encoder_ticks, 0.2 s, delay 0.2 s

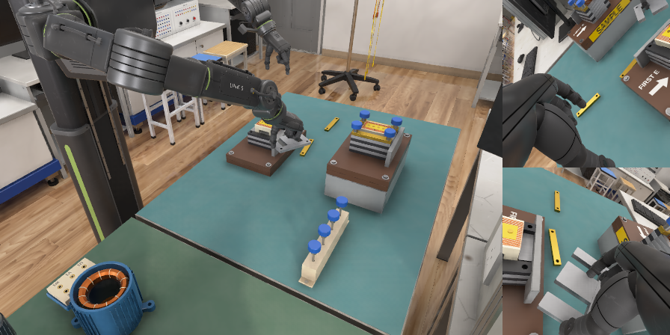R joints 91 27 -119 90 76 -25 35, 546 -20 101, -10 11 -99, 74 67 0, 39, tips 13 4 105, 12 74 105, 5 38 53, -9 35 47, -18 35 43. L joints 105 82 -119 125 65 -44 31, 453 290 182, 0 0 -100, -93 38 0, 46, tips 12 1 104, 13 -79 105, 5 -37 62, -9 -34 55, -18 -33 50. Torso joints 744. Base. Camera 708 -842 617, -25 77 -58, 96 28 -3
3082,2359,697,3078,2916,1763,2443,39,13,4,105,12,74,105,5,38,53,-9,35,47,-18,35,43,3237,2982,698,3473,2783,1553,2401,46,12,1,104,13,-79,105,5,-37,62,-9,-34,55,-18,-33,50,744,0,0,2048

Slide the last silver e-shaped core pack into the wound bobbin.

3037,2396,778,3291,2519,1486,3009,24,15,43,96,16,35,96,5,38,53,-9,36,47,-18,35,43,3243,2984,702,3475,2790,1547,2397,46,13,2,104,13,-79,105,5,-37,62,-9,-34,54,-18,-33,50,740,0,0,2048
